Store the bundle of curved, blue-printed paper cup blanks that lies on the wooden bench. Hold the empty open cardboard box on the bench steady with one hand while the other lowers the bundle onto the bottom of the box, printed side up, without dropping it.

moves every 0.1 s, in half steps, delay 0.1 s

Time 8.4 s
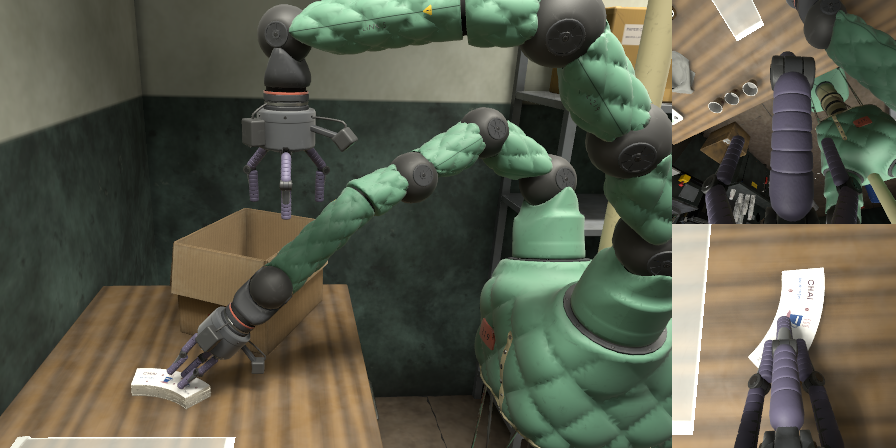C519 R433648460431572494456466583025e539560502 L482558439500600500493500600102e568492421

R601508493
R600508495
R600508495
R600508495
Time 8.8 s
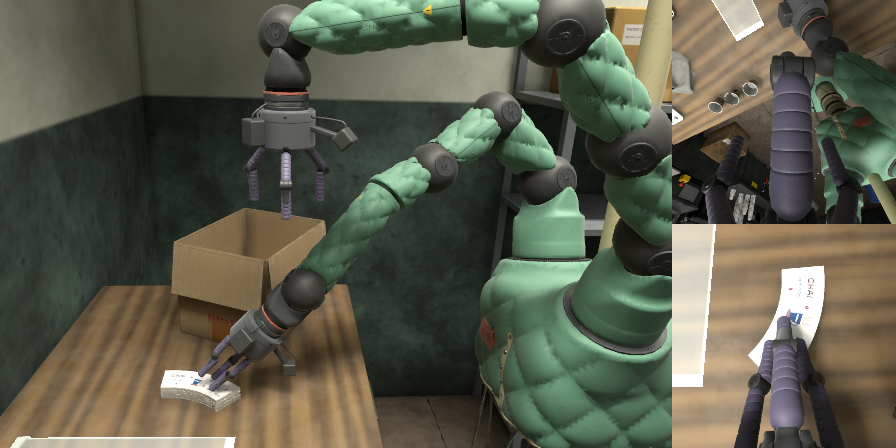C519 R447648459431572494456466583025e549556504 L482558439500600500493500600102e568492421

R596508495
R588508496e537482505
R576506496500502496500e525478502
R555494499498506492500e504464500
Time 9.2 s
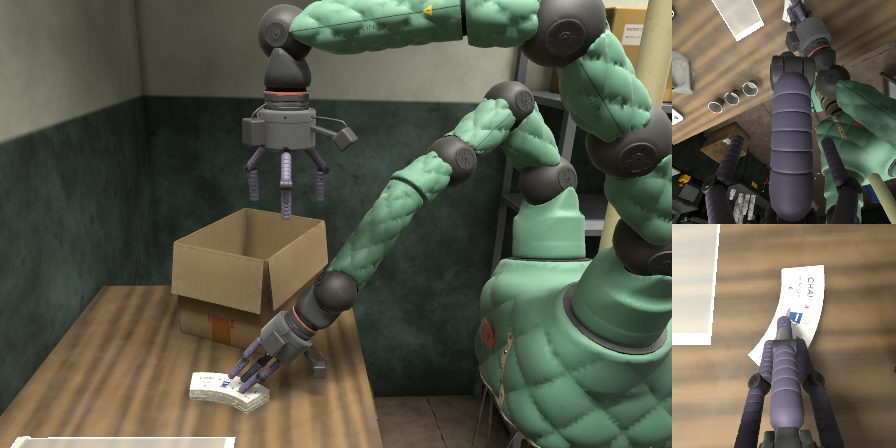C519 R461648458431572494456466583025e558553506 L482558439500600500493500600102e567492421

R533480500497512486500
R518468502494522480500
R507460504490530475519
R505464503488536471500
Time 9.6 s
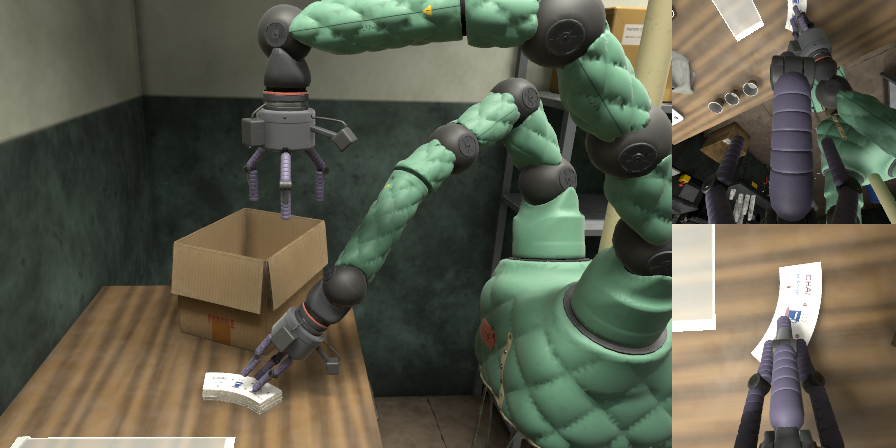C519 R466645458436577497461470587026e558546505 L482558439500600500493500600102e567492421

R505468503487538468538
R502472504487538468500
R498474506488538466540
R494480510488538466540
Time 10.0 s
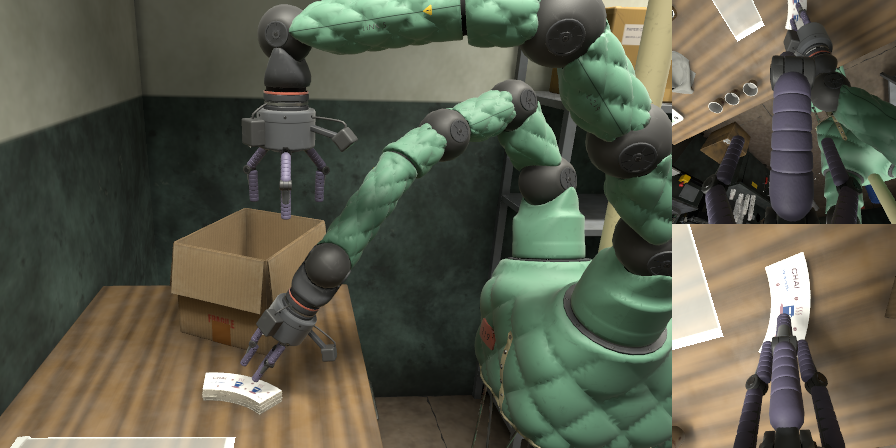C519 R466641458450586503476482595037e553539504 L482558439500600500493500600102e568492421

R490486512487538468540
R489494514487538468537
R487500513487538468500
R487504513487538468500
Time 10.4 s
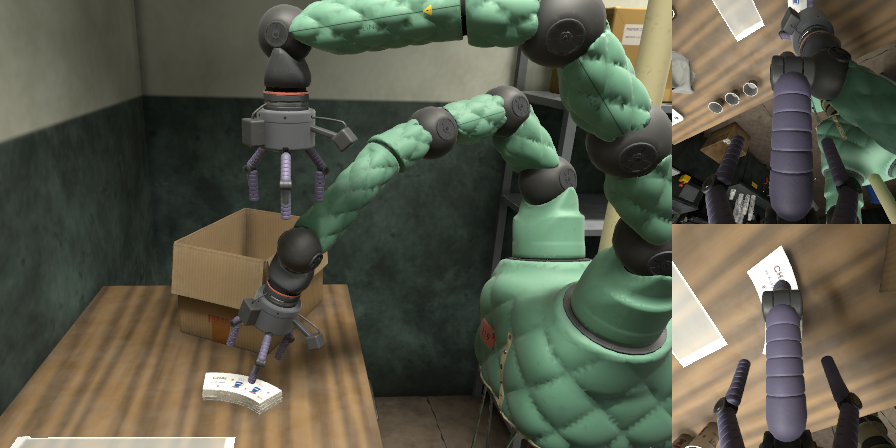C519 R464639460467594506494492599101e547538502 L482558439500600500493500600102e568492421

R487510513487538468500
R487512513487538468500
R488518511489538469500
R491524511488536471500
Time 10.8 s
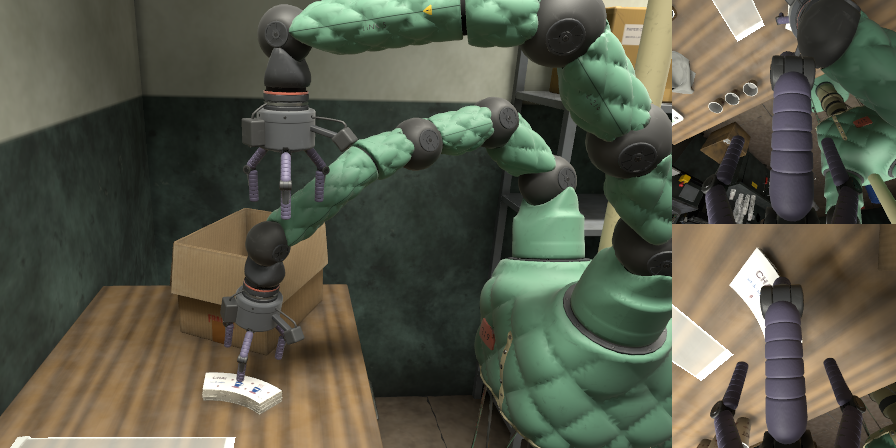C519 R462641462485599504514498599102e540544502 L482558439500600500493500600102e568492421

R495528508490532475500
R497522505492522483500
R501510503495512490500
hold
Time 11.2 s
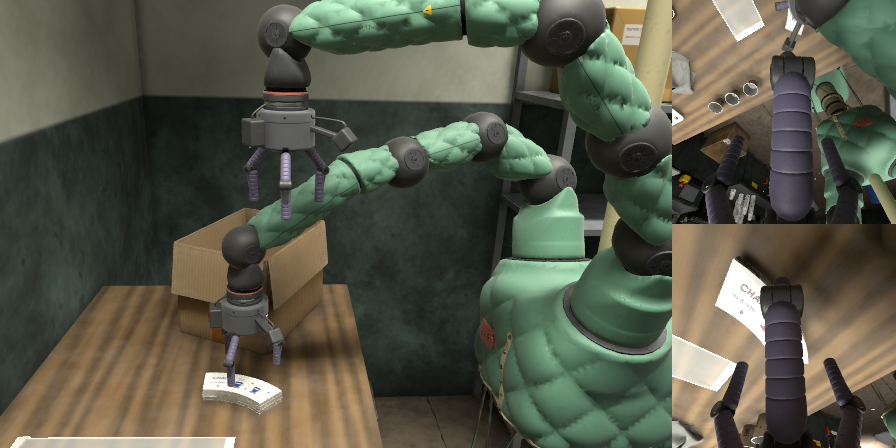C519 R460645463499600500530500595102e534552501 L482558439500600500493500600102e568492421

hold
hold
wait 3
R499496502
hold
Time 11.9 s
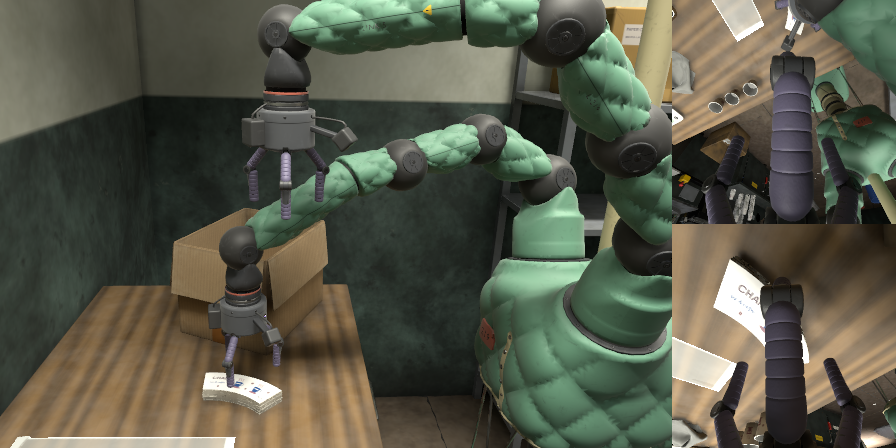C519 R460646463500600500531500595102e534554501 L482558439500600500493500600102e568492421

hold
hold
hold
R501516503502502501500
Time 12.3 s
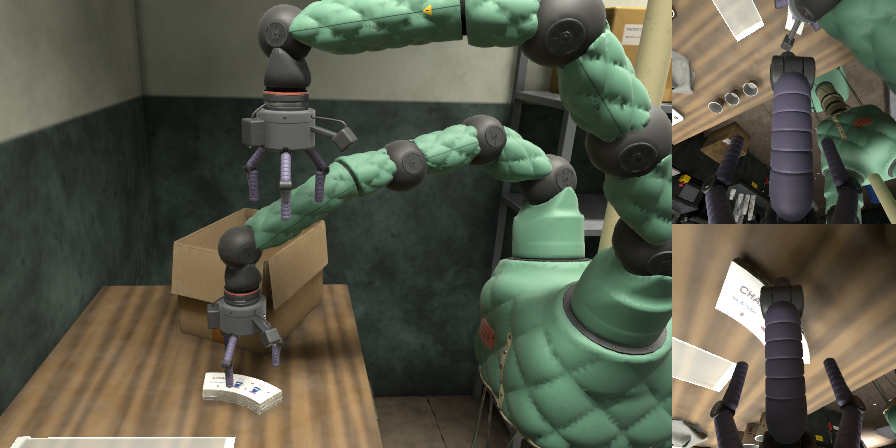C519 R460645463500600500531500595102e533554501 L482558439500600500493500600102e568492421

R499536502
R498552503
R496554502
R499538502
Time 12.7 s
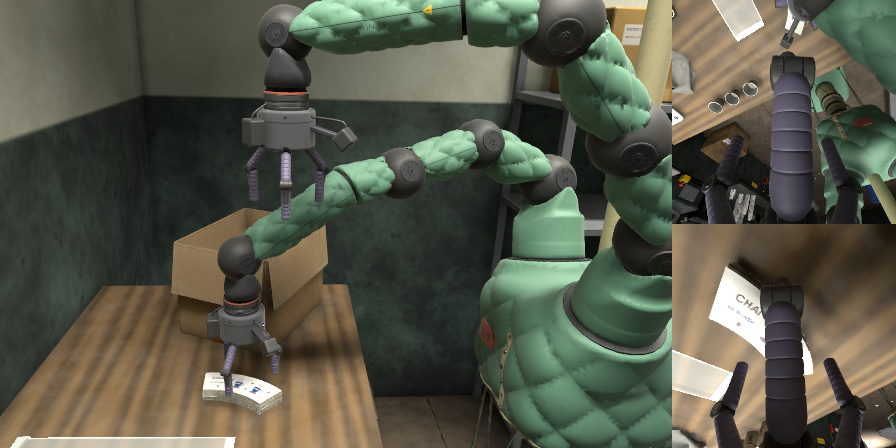C519 R459651463500600500532500595102e533558500 L482558439500600500493500600102e568492421

hold
hold
R503500502500500500460
R503498502500500500460
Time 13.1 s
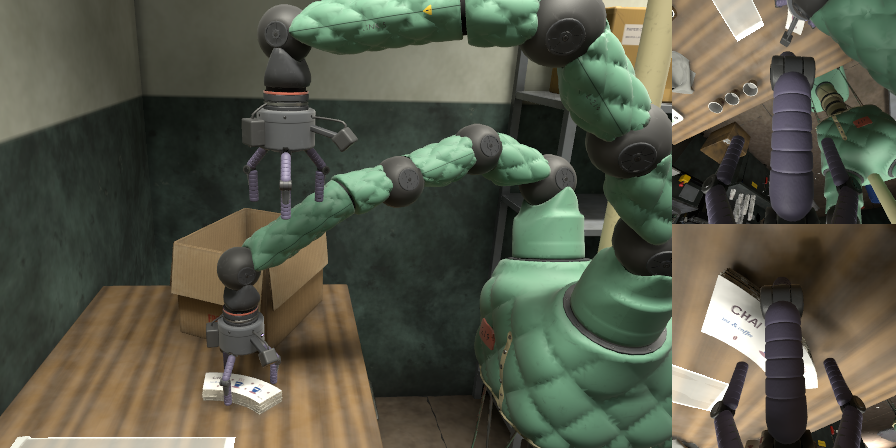C519 R459655463500600500532500595102e532562499 L482558439500600500493500600102e568492421

R502498501500500500460
R502496501500500500460
R502496501500500500460
R503496502500500500460
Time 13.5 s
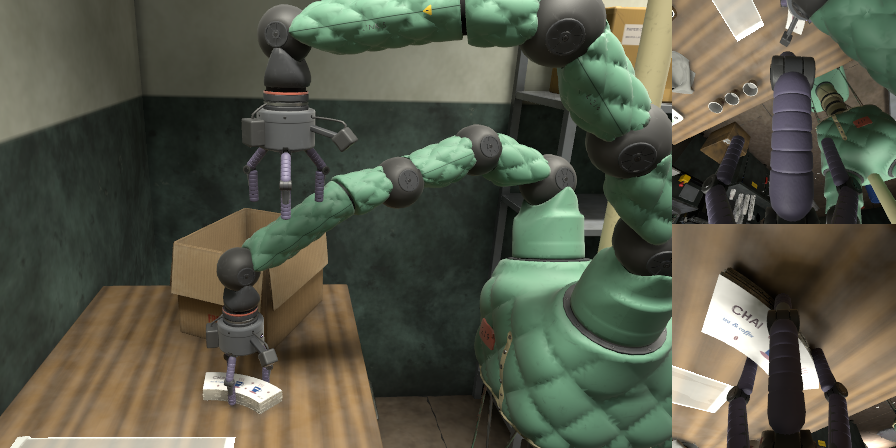C519 R459655463500600500532500595072e532562499 L482558439500600500493500600102e568492421

R503492502499500502490
R503472502500500500490
R503448502500500500490
R502420501
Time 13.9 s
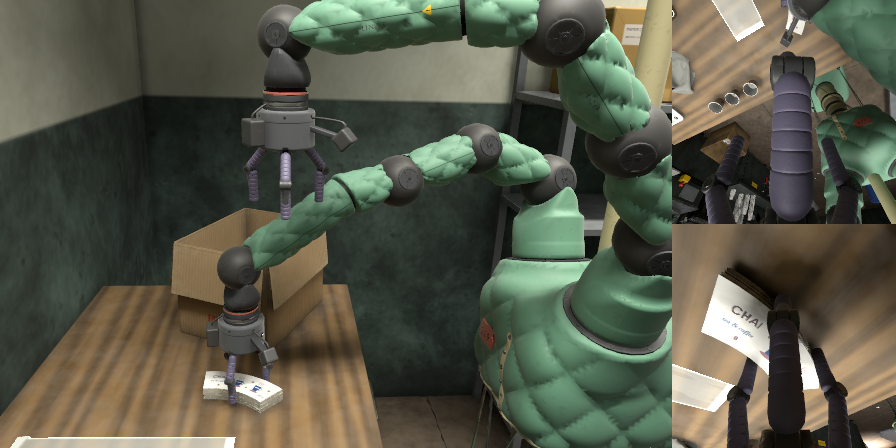C519 R459655463500600500532500595071e532561500 L482558439500600500493500600102e568492421

R502404501
R502402501
R503408502500500500500
R504420500
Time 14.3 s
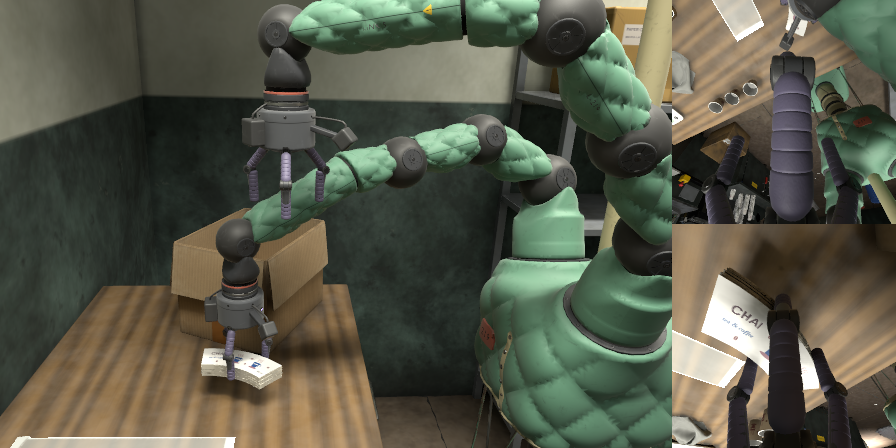C519 R459640463500600500532500595071e533552501 L482558439500600500493500600102e568492421

R504432500
R504454500
hold
hold
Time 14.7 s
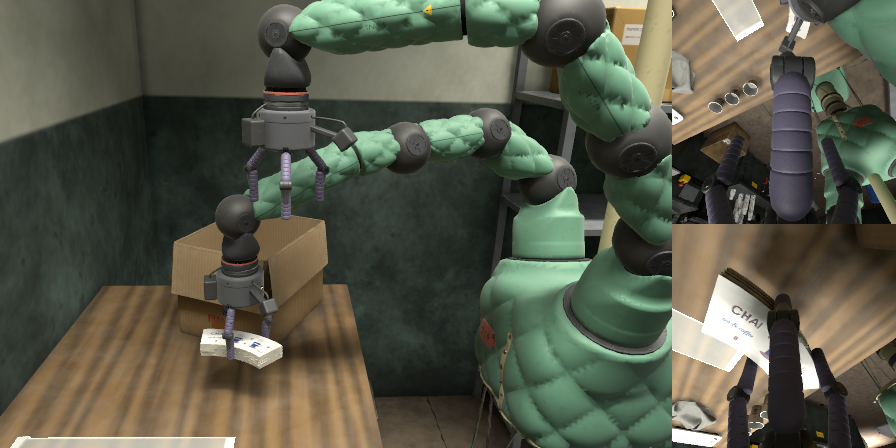C519 R459631462500600500532500595071e534546501 L482558439500600500493500600102e568492421

hold
hold
R501476510500502500500
R501454517500506500500
R499426528500514500500
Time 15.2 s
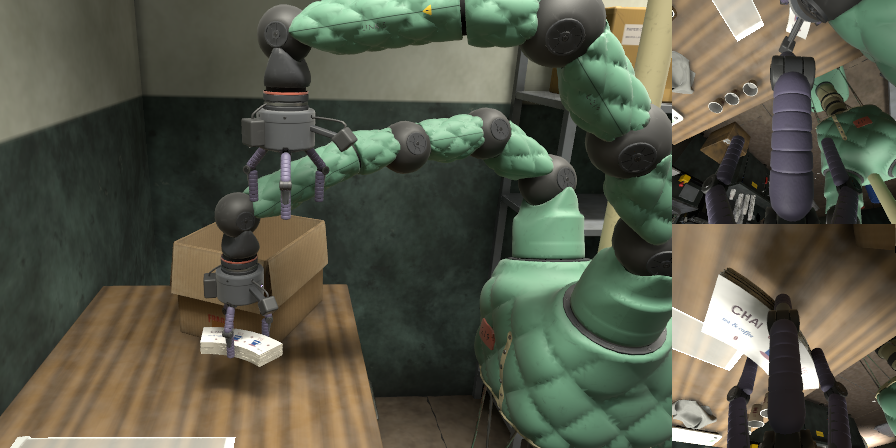C519 R459630463500600501532499595071e535545501 L482558439500600500493500600102e568492421

R501408536500522500500
R502392546500530500500e511450528
R501380555500538500500e515448533
R500378564500544500500
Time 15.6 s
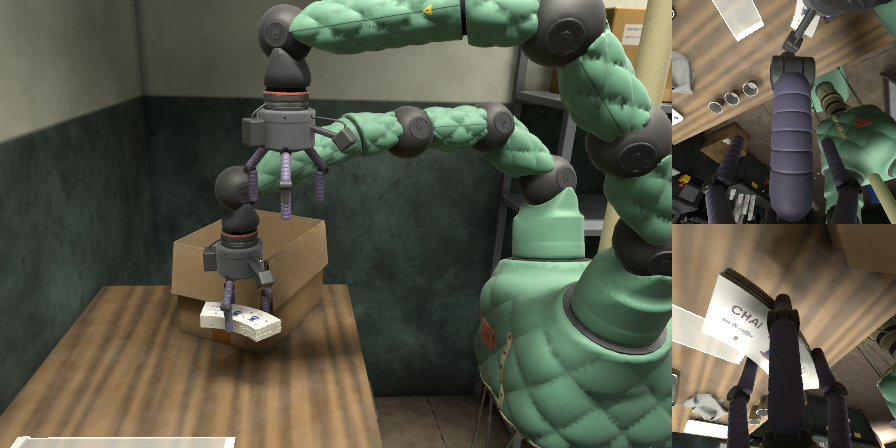C519 R459618467500600501541500591071e536537505 L482558439500600500493500600102e568492421

R500384571500546500500
R499394580500548500500
R499404587500548500500
R498416596500548500500
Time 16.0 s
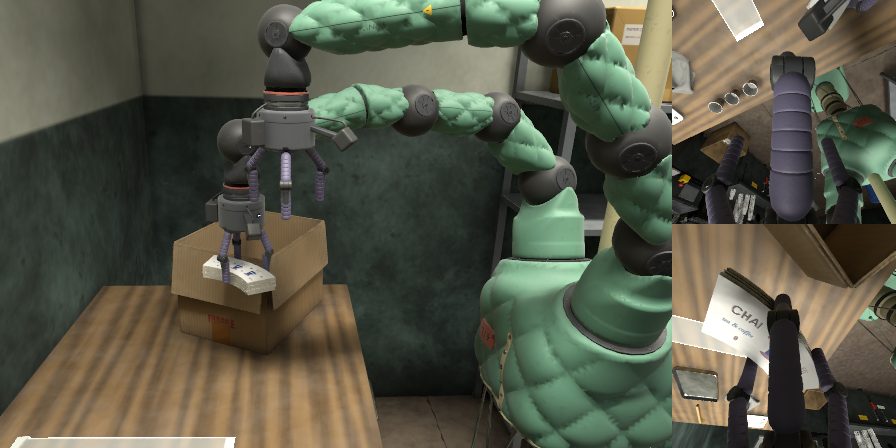C519 R458600478500600500562500578071e539528512 L482558439500600500493500600102e568492421

R497428602500548500500
R497442609500548500500
R496452614500548500500 L501498506500500500470
R497464621500548500500 L499504523
